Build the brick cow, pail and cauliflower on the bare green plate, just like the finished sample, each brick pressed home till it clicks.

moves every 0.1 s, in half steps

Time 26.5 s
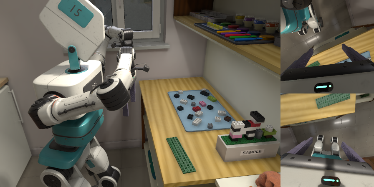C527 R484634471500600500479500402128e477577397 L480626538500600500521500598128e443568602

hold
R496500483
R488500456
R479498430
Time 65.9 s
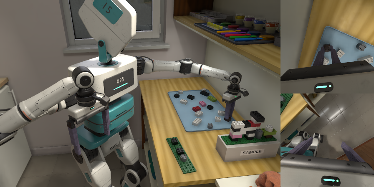C527 R453633406500600500436500423128e390597380 L635690530500600499419500442025e569615563

L500500500502500501526
L500498500
L500498500500500500500
hold
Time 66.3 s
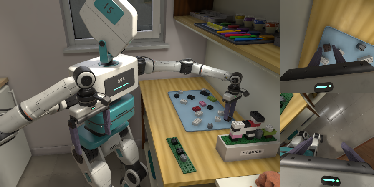C527 R453633406500600500436500423128e390597380 L636690530500600500419500442051e569615563

hold
hold
L500488500485500490500
L500476500472500479500
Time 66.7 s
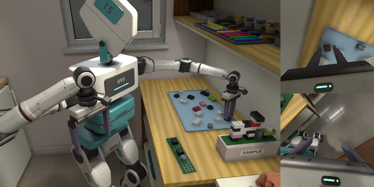C527 R453633406500600500436500423128e390596380 L636688530506600493419500442051e567614568

L499478502478500485500
hold
hold
hold
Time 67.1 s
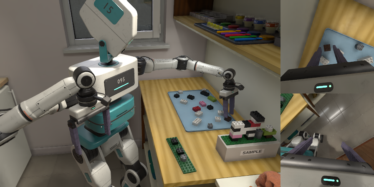C527 R453633406500600500436500423128e390596380 L635686530510599486419500442051e564614577

hold
hold
L502518499
L502534499
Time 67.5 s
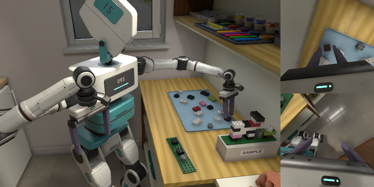C527 R453633406500600500436500423128e390596380 L636689530509599486419500442051e564614577

L500532500
L501520502
L500510500
L500504500
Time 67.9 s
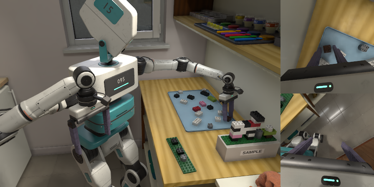C527 R453633406500600500436500423128e390596380 L636692530509599486419500442051e564616576

hold
L500500500499500498469
hold
hold
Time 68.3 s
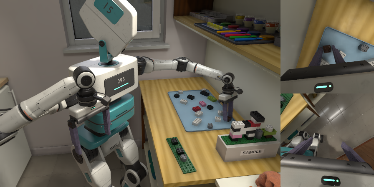C527 R453633406500600500436500423128e390596380 L636693530510598486419500442032e564616577

hold
hold
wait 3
L497466497
L489438488500502500500
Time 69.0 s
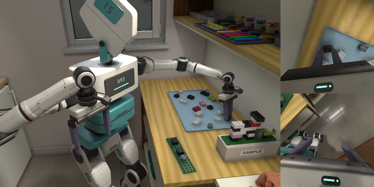C527 R453633406500600500436500423128e390596380 L636690529510598486419500442030e564615577

L461450454501506502500
L432476421501508502500e502488501
L419492405500510500500
L417498404500512500500
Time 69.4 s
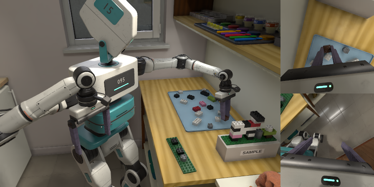C527 R453633406500600500436500423128e390597380 L623682515510598486416501446030e564612578

L414500403501512502500
L414500403499512502500
L416500402499512502500
L416500402501512502500e516502452
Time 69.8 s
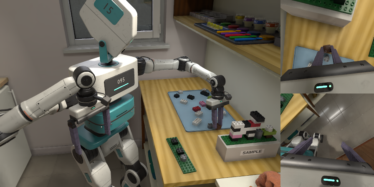C527 R453633406500600500436500423128e390597380 L604682493508599485411500455030e567614571

L416500402500512500500
L417500404498512501500
L417500404498512501500
L417498404500512500500
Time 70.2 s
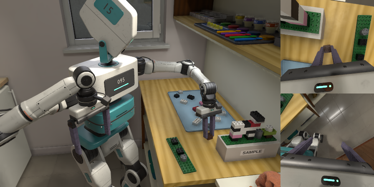C527 R453633406500600500436500423128e390597380 L585682471507599484407500463030e570615556

L417498404500512500500
L417500404499512502500
L417500404499512502500e494500406
L417500406498512501500
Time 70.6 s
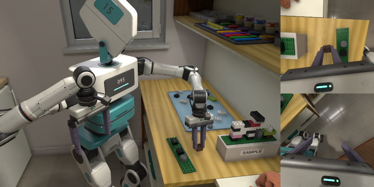C527 R453633406500600500436500423128e390597380 L566682450504599484404500472030e570616535

L423504411498512499500
L434514422498510501500
L459532453
L485542483500502500500
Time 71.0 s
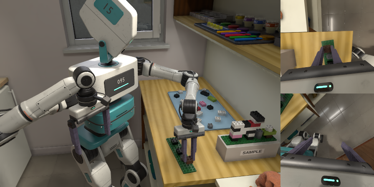C527 R453633406500600500436500423128e390597380 L552686434503599484402500478030e566619518

L499528498
L500510500
hold
hold
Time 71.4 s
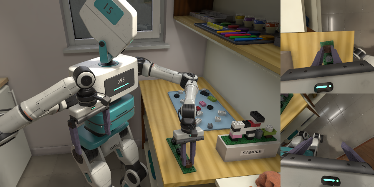C527 R453633406500600500436500423128e390597380 L552689433503599483402500479030e565620518

L500504500
L500506500
L500506500
hold
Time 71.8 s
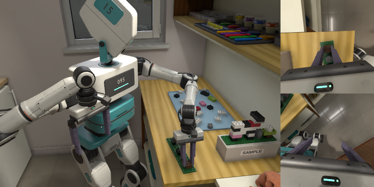C527 R453633406500600500436500423128e390597380 L552690433503599483402500479030e565621518

hold
hold
L498504501
L496510501
L498520501
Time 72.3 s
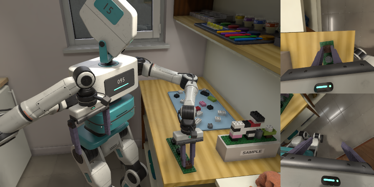C527 R453633406500600500436500423128e390597380 L552691433504599483402500479030e565621518

L500532500502502501500
L500530500
L501528502
hold
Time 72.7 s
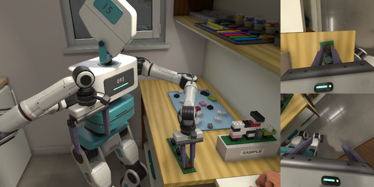C527 R453633407500600500436500423128e390597380 L552692433504598483402500479030e565622518

hold
L501516502502500501500
L501506502502500501520
L501502502
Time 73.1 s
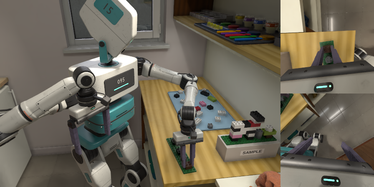C527 R453633406500600500436500423128e390597380 L552692433504599483402500479030e565622518

hold
hold
L500500500500500500500
hold
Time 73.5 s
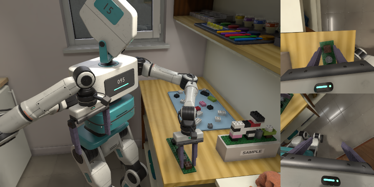C527 R453633406500600500436500423128e390597380 L552692433503599484402500479050e565622518

hold
hold
L503466503
L510436516
L533450553502504501500
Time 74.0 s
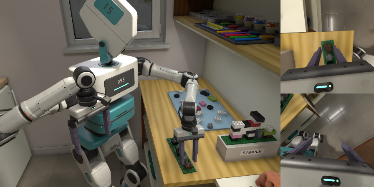C527 R453633406500600500436500423128e390597380 L553685435504599484402500479050e566618520

L557480592507506502500
L572496609507508502500
L573500611507510502500
L569502614509510502500
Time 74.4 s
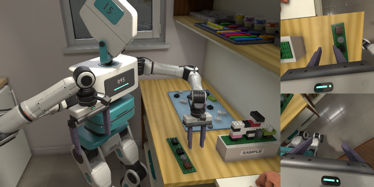C527 R453633406500600500436500423128e390597380 L567682457501599488401499486050e571616541

L571502614508510500500
L571502612508510500500
L571502612510508499500
L571502612510508499500
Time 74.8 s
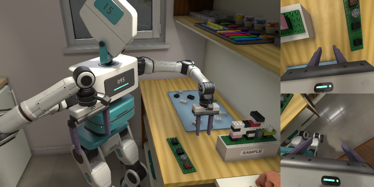C527 R453633406500600500436500423128e390597380 L583682482501600494400500493050e569614561

L573502611509510502500e484482566
L567502606508508500500
L560504594506508498500
L543516569504506501500
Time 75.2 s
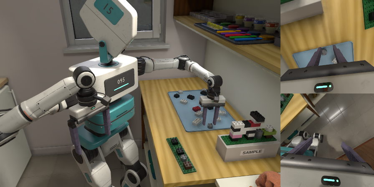C527 R453633406500600500436500423128e390597380 L598683506500600499400500500050e566612575

L528524542
L513516519
L503506505501500498500
hold
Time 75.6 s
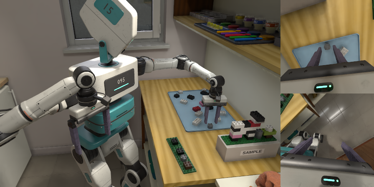C527 R453633406500600500436500423128e390597380 L602686512500600500400500501050e564612577

L499500498
hold
hold
hold
L501500498
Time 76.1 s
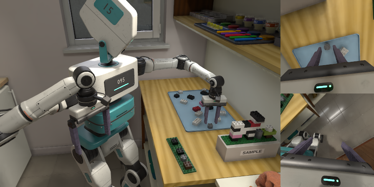C527 R453633406500600500436500423128e390597380 L602686511500600500400500501050e565612577

hold
hold
hold
L499516498
L499532498
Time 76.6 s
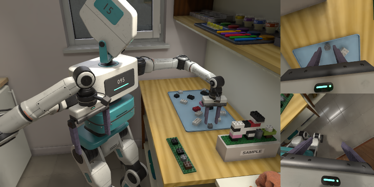C527 R453633406500600500436500423128e390597380 L602688511500600500400500501050e565613576

L500530500
L500520500
L500510500
hold
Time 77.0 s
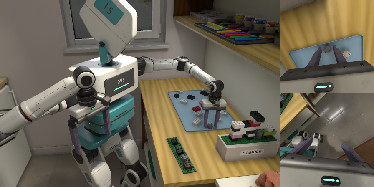C527 R453633406500600500436500423128e390597380 L602693511500600500400500501050e565614576

hold
L500500500500500500470
hold
hold
hold
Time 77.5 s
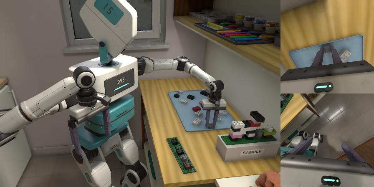C527 R453633406500600500436500423128e390597380 L602693511500600500400500501030e565614576

hold
hold
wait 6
L498468499
L491440490
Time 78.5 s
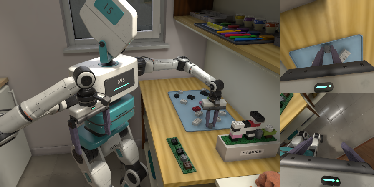C527 R453633406500600500436500423128e390597380 L602690511500600500400500501030e565613576

L466448457500496500500
L438474423501492502500
L426490406502492501500
L425496402500492500500e521500430
